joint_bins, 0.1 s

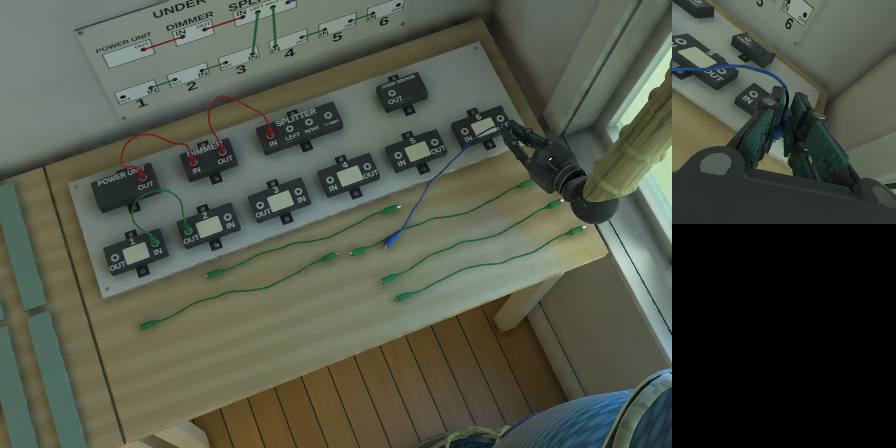R joints 113 38 -2 122 -31 73 147, 663 -414 111, 92 3 -38, 12 -97 22, 11. Torso joints 774. Camera 224 287 1571, 30 -19 -94, -53 -85 0

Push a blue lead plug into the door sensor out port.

123 124 135 128 140 138 119 0 128
